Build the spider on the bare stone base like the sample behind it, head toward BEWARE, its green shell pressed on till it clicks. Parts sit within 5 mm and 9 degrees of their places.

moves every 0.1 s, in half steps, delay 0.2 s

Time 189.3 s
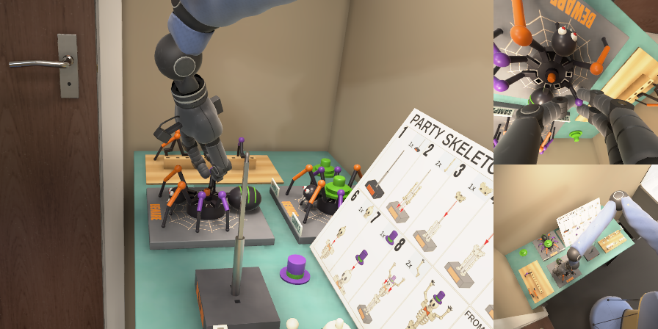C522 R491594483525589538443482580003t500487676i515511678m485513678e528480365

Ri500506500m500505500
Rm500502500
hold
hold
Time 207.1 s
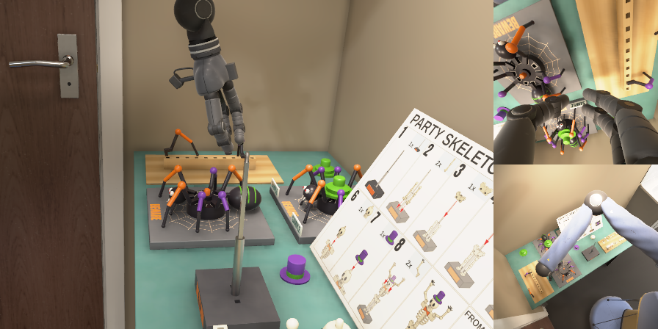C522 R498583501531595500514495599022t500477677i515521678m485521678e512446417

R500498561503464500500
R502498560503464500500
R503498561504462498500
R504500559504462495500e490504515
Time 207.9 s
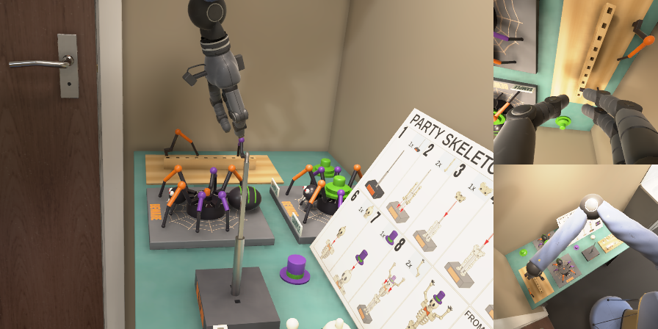C522 R501584529528594519459494591022t500477677i515521678m485521678e507445425

R507518533503492500500e495536513
R504518521501496498500
R500514510
R500510503
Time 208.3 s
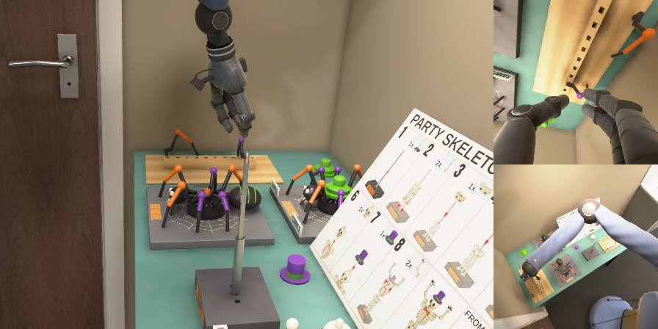C522 R503587538526594523448494585022t500477677i515521678m485521678e506452428

R502506501
R500504500
R500502500
hold
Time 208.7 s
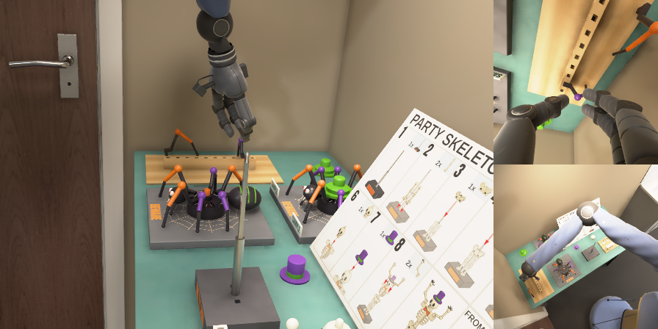C522 R503591540527593523447494585022t500477677i515521678m485521678e505455429

R497496500
hold
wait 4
R500502500
R502508501
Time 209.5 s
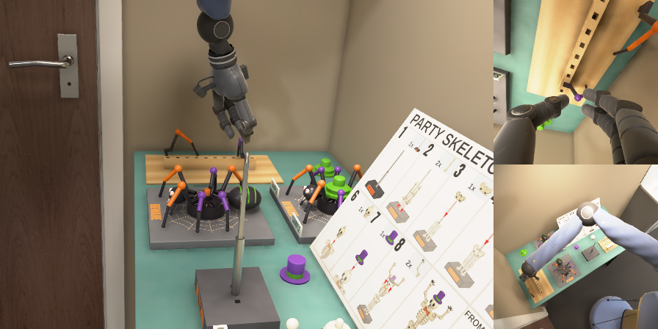C522 R504591540527593523447494585022t500477677i515521678m485521678e505455429

R502514504
R503514505
R503512502
R500506500
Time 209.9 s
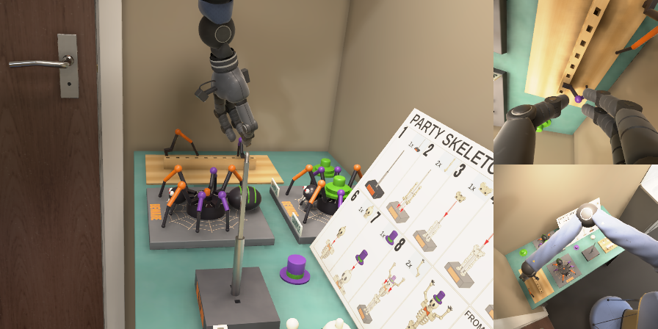C522 R505594541527593523447494585022t500477677i515521678m485521678e505457430

R497500500
hold
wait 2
Rt500505500i500495500m500495500
hold
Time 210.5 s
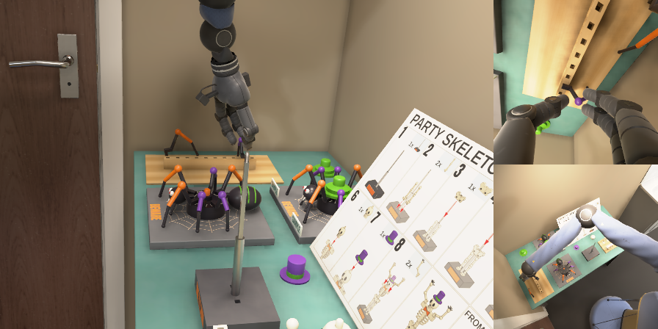C522 R505596541527593523447494585022t500477677i515521678m485521678e505458430

Rt500505500
Rt500505500i500495500m500495500
Rt500505500i500495500m500495500
Rt500505500i500495500
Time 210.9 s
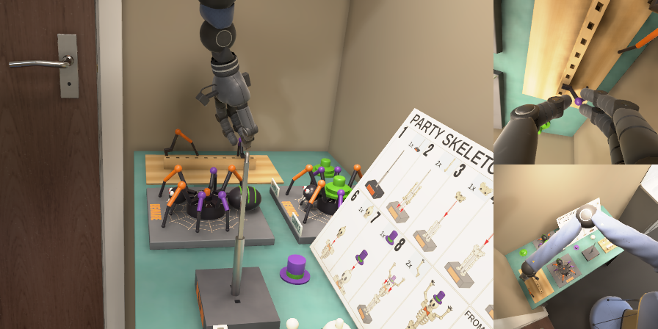C522 R505596541527593523447494585012t500482677i515517678m485517678e505458430

Rt500505500i500495500m500495500
Rt500505500i500495500m500495500
Rt500499500i500500499m500495500
Rt500502499i500498499m500499499
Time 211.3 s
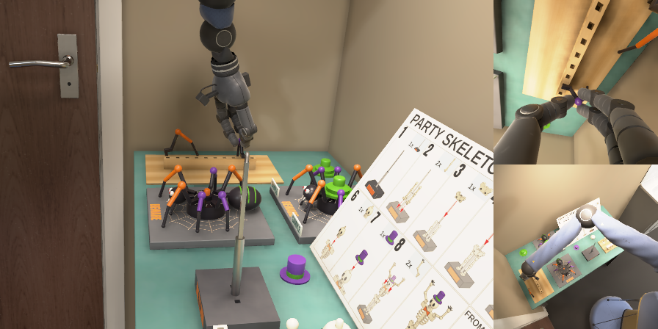C522 R505596541527593523447494585002t500487677i515512678m485512678e505458430

Rm500499499
hold
hold
hold
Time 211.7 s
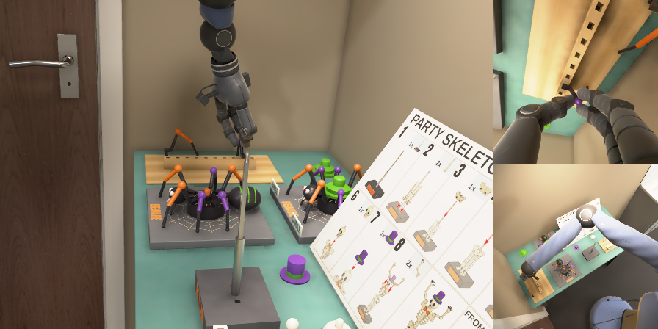C522 R505596541527593523447494585002t500487677i515511678m485511678e505458430

R498494499
R498488499
R497484500
R497480500
R497476500e496486505
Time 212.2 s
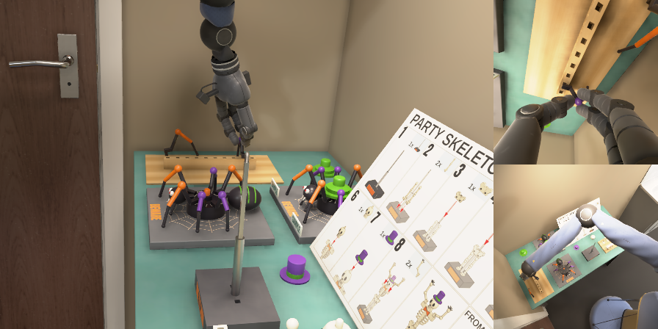C522 R505594541527593524447494585002t500487677i515511678m485511678e505458430

R496472499e498484503
R496470499
R498472499
R498478499
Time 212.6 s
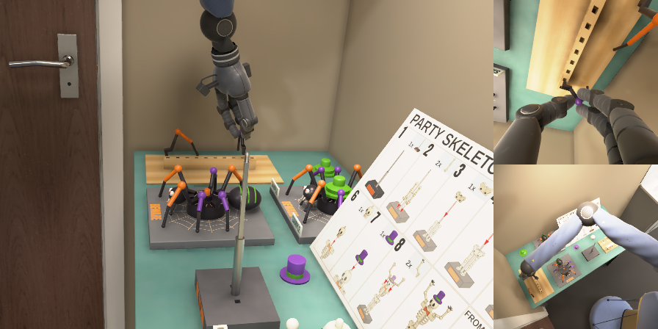C522 R505589541527593524447494585002t500487677i515511678m485511678e505454430

R498484499
hold
R497496500
hold
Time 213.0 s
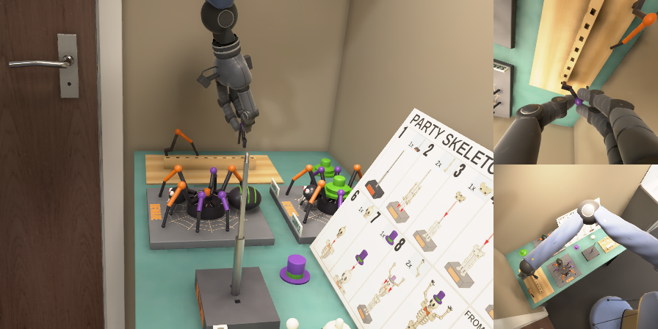C522 R505586541527593524447494585002t500487677i515511678m485511678e506452428

hold
R496488499
R497476498
R494466488
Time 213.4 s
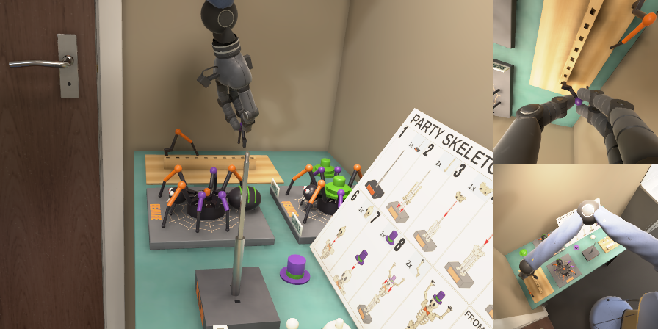C522 R505586541527593523447494585002t500487677i515511678m485511678e506452429

R487462475
R479466453500496500500e519476466
R470474431500492500500e527472450
R467482416499488502500
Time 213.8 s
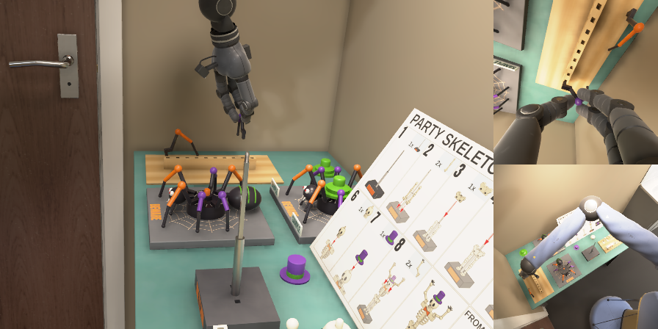C522 R504579537527593524447494585002t500487677i515511678m485511678e507448425

R465490409499486502500
R463494408499484502500e533490432
R461494406497484500500e529488434
R461494406497484500500e529494431
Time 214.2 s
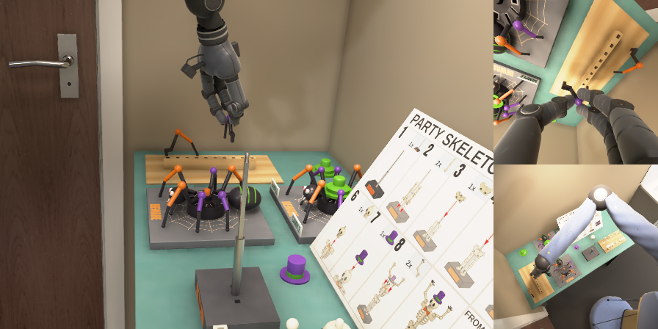C522 R497576518524593527439493579002t500487677i515511678m485511678e515442411

R461496406499484502500e527500430
R463500410499486502500e525498428
R466506417499486502500e522506436
R472518432499488502500e517518452
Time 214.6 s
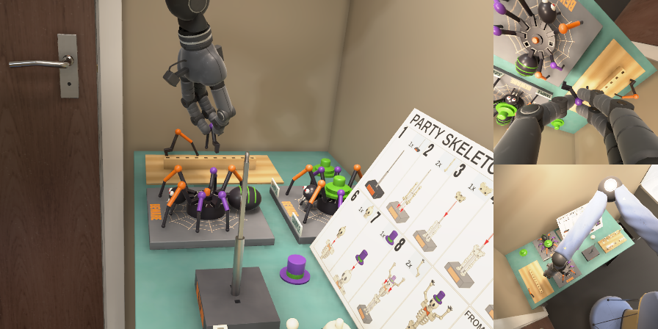C522 R488575498521593529430494571002t500487677i515511678m485511678e521440396

R477530449500492500500e518542458
R485536468500496500500e518564461
R492532484499498502500e513556474
R495526493e505528491
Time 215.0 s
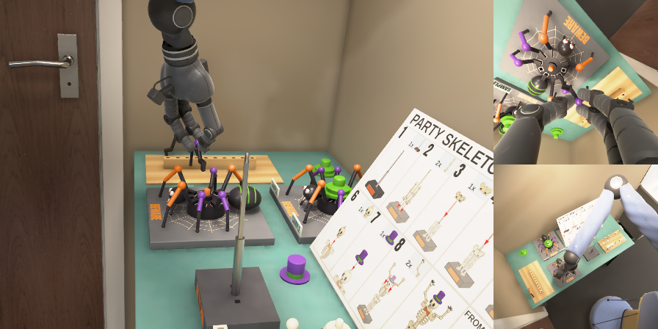C522 R483581484518593530425494565002t500487677i515511678m485511678e525443385

R494520498e501514498
R496514499e501514498
R497508500e501510498
R498506499e502510494
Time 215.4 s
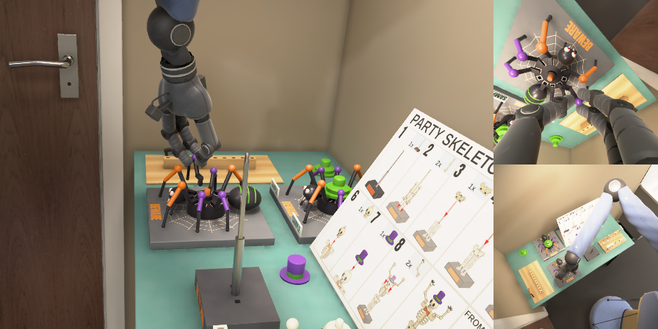C522 R483587482518594530424493565002t500487677i515511678m485511678e526451383

Re502508494
R497500500
hold
hold
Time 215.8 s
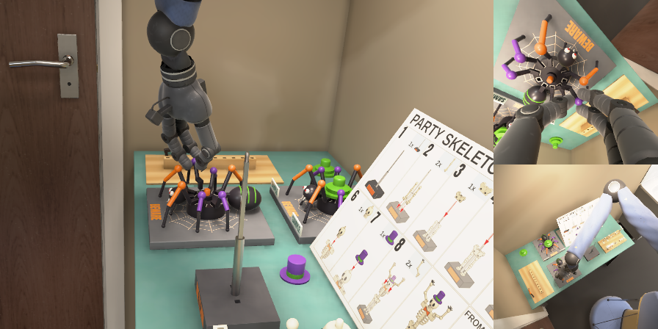C522 R483589482518594530424493565002t500487677i515511678m485511678e526452383

hold
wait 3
R498502499
R500504500
R499504502
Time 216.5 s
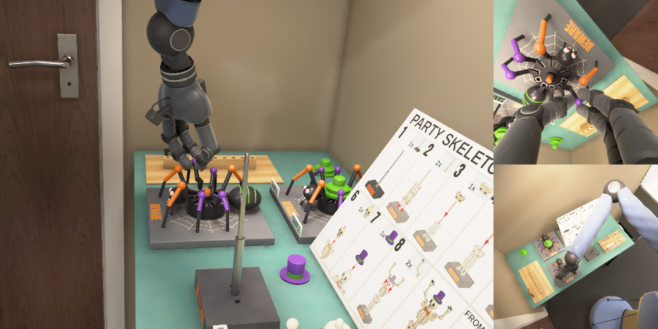C522 R483589482518594530424493565002t500487677i515511678m485511678e526452383

R497502500501500498500
R496502499
R496502499
R497502500
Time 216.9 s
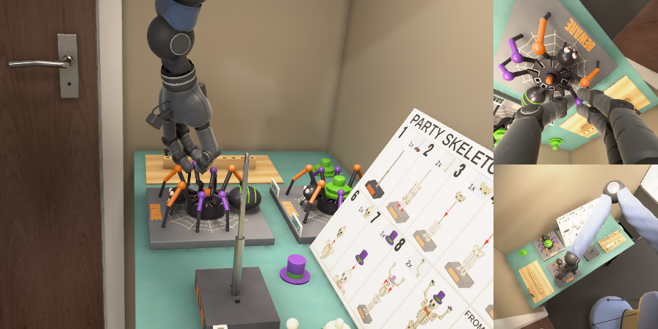C522 R483590482518594530424494565002t500487677i515511678m485511678e526453383

R498502499
hold
hold
hold
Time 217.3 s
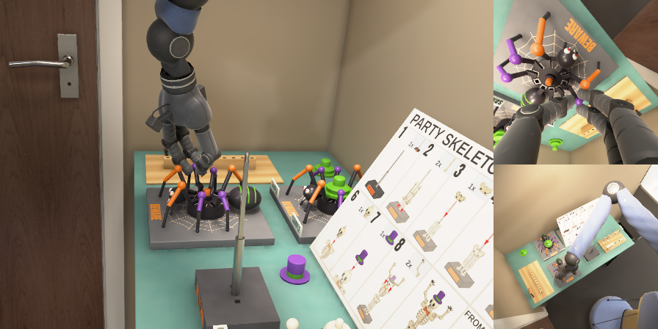C522 R483591482518594530424494565002t500487677i515511678m485511678e526454383

R497500500
R497504500
R498506499
R497506498
R497506498
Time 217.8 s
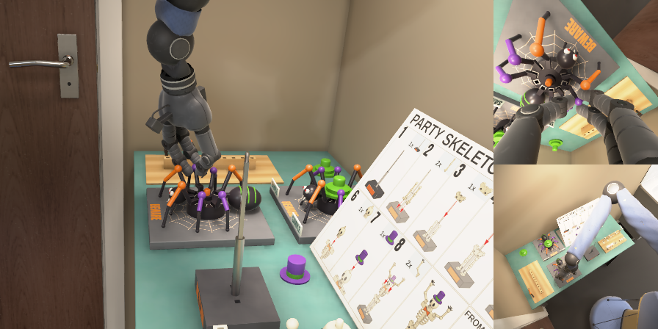C522 R483592482518594530424493565002t500487677i515511678m485511678e526455383

R497504500
hold
hold
hold
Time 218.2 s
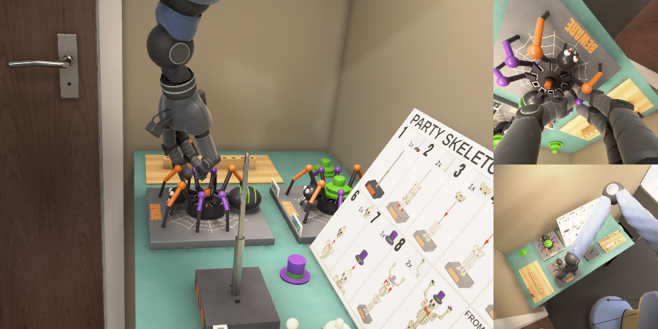C522 R483594482518594530424493565001t500488677i515511678m485511678e526456383

Rt500499500i500502500m500502500
Rt500494500i500507500m500507500
Rt500490500i500510500m500510500
Rt500491500i500509500m500510500
Rm500506500
Rm500502500
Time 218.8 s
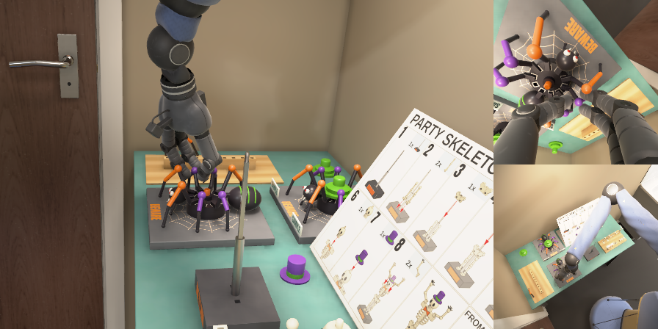C522 R483594482518594530424493565015t500481677i515518678m485518678e526456383

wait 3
R497496498
R495488496
R492478497
R486468505498498499500
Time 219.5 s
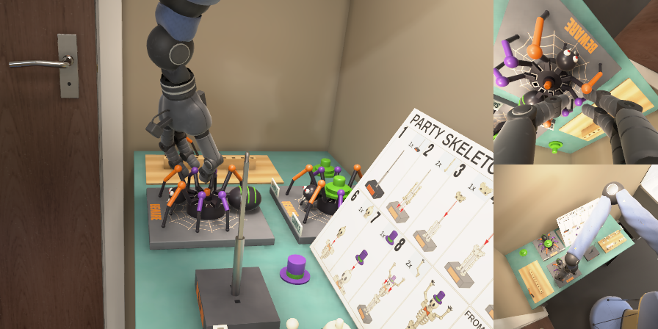C522 R483594482518594530424493565022t500477677i515522678m485522678e526456383

R481464518498496499500e493474522
R479468537498488493500
R478478551496478489500
R474486559495472486500
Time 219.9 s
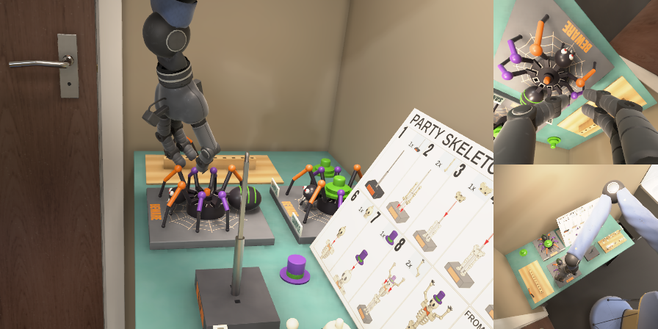C522 R481588484518594530423494564022t500477677i515522678m485522678e526452385

R477488558495468484500
R478490557495466484500e473488567
R477492558495468484500e470486568
R477494558495468484500e468490567
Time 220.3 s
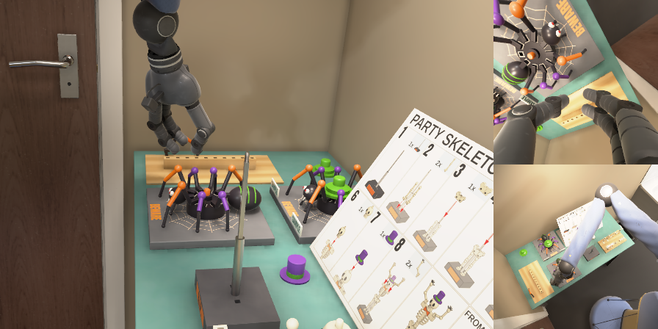C522 R476585496521593531412504547022t500477677i515522678m485522678e521449400

R477494558494468482500
R477492558494468482500
R476494557494468482500
R477494558494468482500
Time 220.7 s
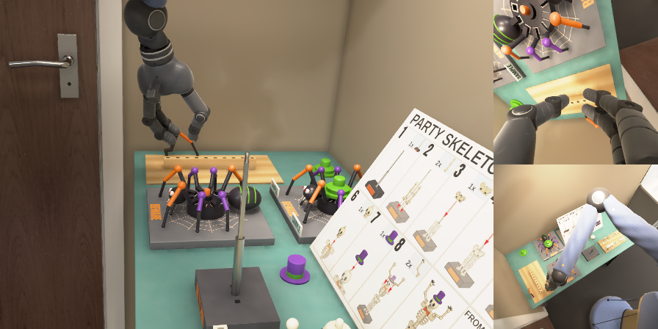C522 R472584509525591532404518523022t500477677i515522678m485522678e513445415

R477492558494468482500e460488558
R478494557492468484500e457488558
R480496558492470484500e458492554
R483498555492472484500
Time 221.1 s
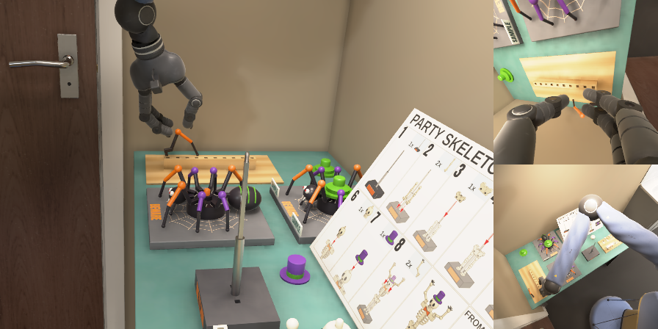C522 R468583523529590534405531497022t500477677i515522678m485522678e504442429

R483502550494476485500
R489508547497484490500
R494514541499490494500
R498516529
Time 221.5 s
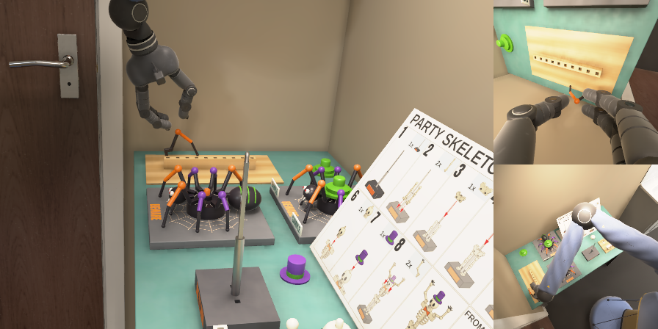C522 R464583535532588535412541475022t500477677i515522678m485522678e495441441

R499516517e502534504
R503512510500500500500e511542496
R502510504e513536490
R500504503e508522493
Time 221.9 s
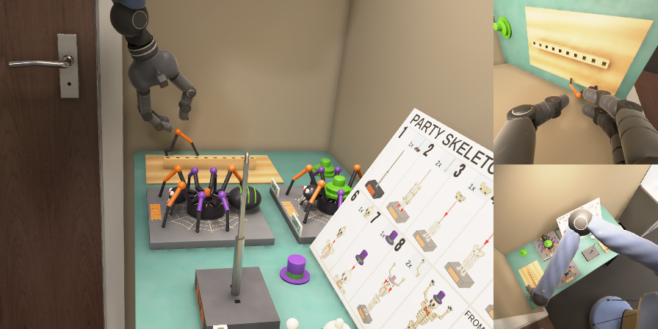C522 R464587542532588535415543471022t500477677i515522678m485522678e492445445

R500504500e503516500
hold
hold
hold
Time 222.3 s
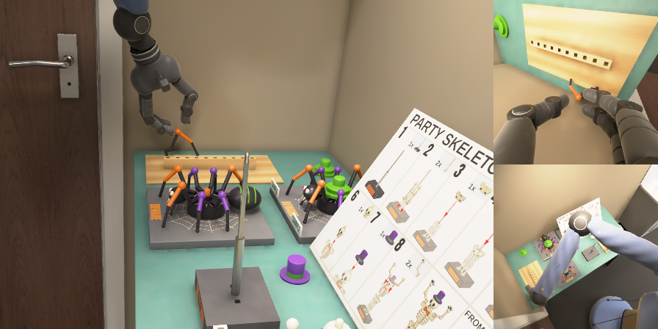C522 R465589543532588535415543471022t500477677i515522678m485522678e493450444

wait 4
R499500502
R499504504
R501510506
R504514508
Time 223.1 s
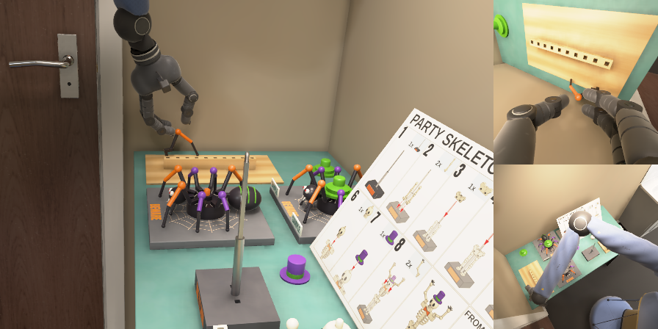C522 R465589543532588535415543471022t500477677i515522678m485522678e494450444

R504514508
R502512504
R500508503
hold
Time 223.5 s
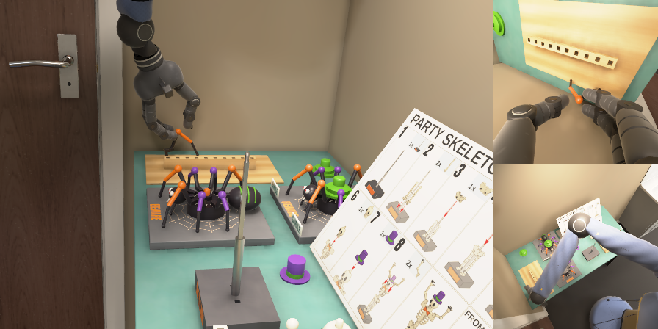C522 R466593545532588535415543471022t500477677i515522678m485522678e493453444

R499498502
R498498499
hold
hold
Rt500505500i500496500m500496500
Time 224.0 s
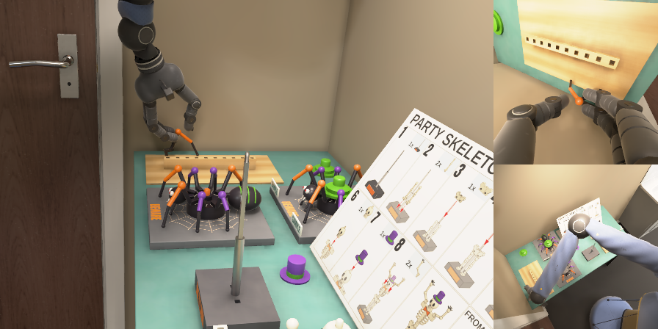C522 R467594545532588535415543471022t500477677i515522678m485522678e493454445

Rt500506500i500495500m500495500
Rm500495500
Rt500506500i500495500m500495500
Rt500506500i500495500m500495500
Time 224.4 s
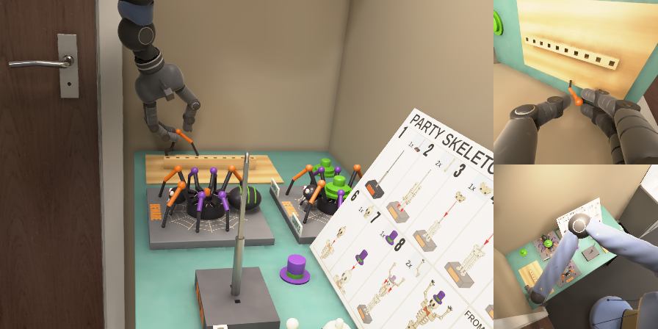C522 R467594545532588535415543471014t500482677i515518678m485518678e493454444

Rt500506500i500495500m500495500
Rt500506500i500495500m500495500
Rt500501500i500495500m500495500
R497498500i500495500m500494500
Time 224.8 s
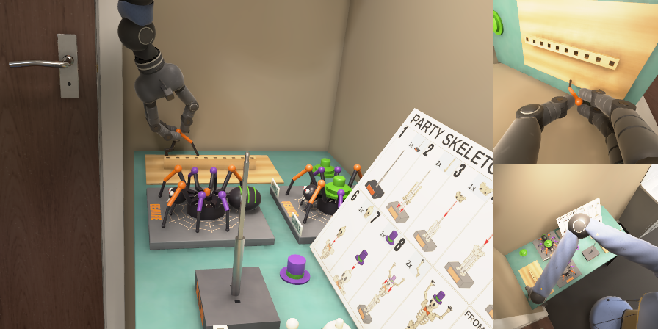C522 R467594545532588535415543471003t500488677i515513678m485513678e493454444

Rt500503499i500499499m500498499
Rt500505498i500499499
hold
hold
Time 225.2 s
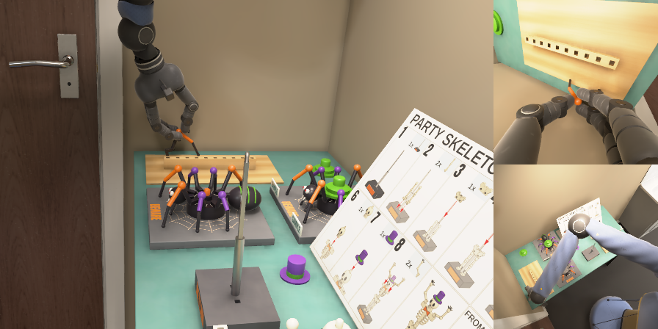C522 R467594545532588535415543471001t500487678i515511678m485511679e493454445

Rm500498499
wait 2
R497494500
R497488500
R498484499
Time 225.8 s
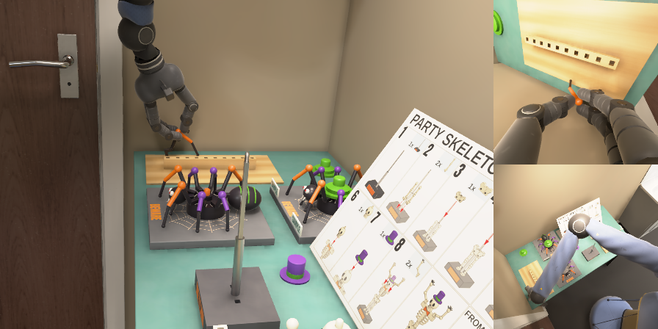C522 R467594545532588535415543471001t500488677i515512678m485512678e493454445

R498480499
R497476500
R496472499
R496472499e501482496
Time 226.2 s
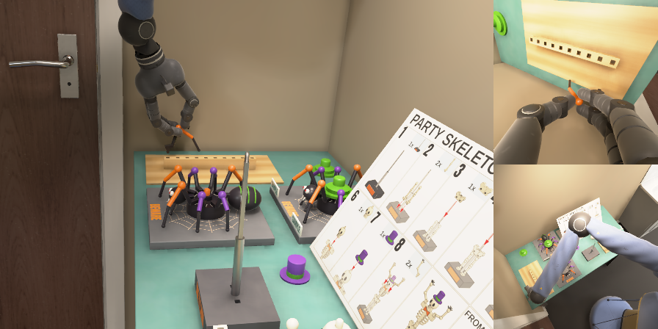C522 R467591545532588535415543471001t500489677i515512678m485512678e493452444

R497472500
R497478500
R497484500
hold
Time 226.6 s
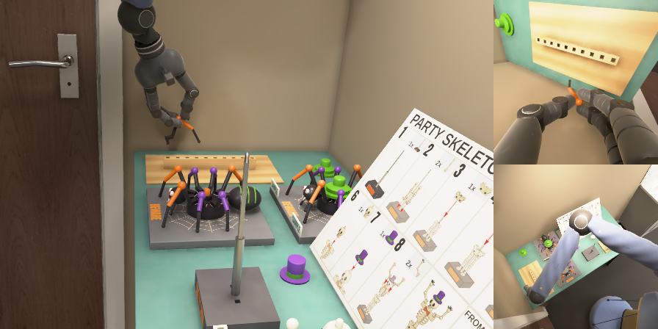C522 R467585545532588536415543471001t500489677i515512678m485512678e494448443

hold
hold
R498488499
R498476496
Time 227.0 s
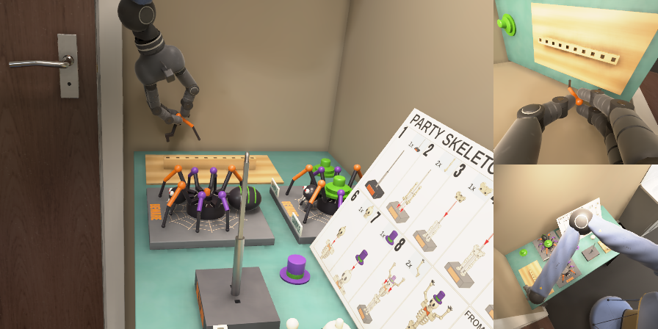C522 R467584545532588535415543471001t500489677i515512678m485512678e494447443

R503466487
R510460475
R521462450502506501500e530472458
R530470429502512504500e539478447
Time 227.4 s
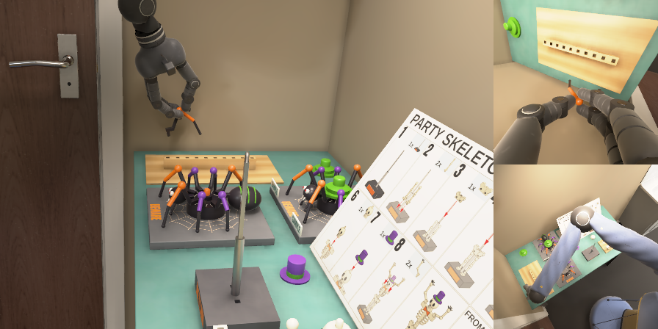C522 R468579543532588535415543471001t500489677i515512678m485512678e495444441

R538476418499516507500e547484433
R539484414498520509500e547490430
R539486411498524509500
R539486411499524507500
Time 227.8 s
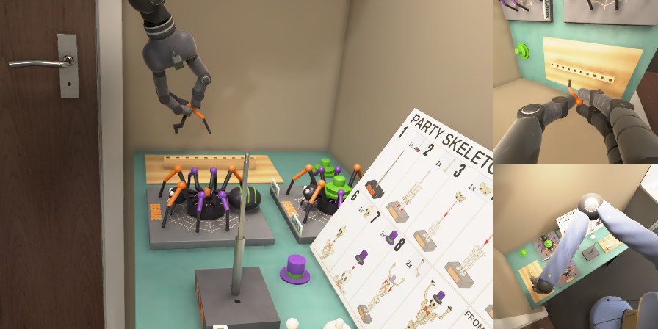C522 R475573528532589533411540480001t500489677i515512678m485512678e503438429

R539486411499524507500
R539486411498524509500e537496427
R539486411499524507500e533490425
R541486412498524506500e532494423
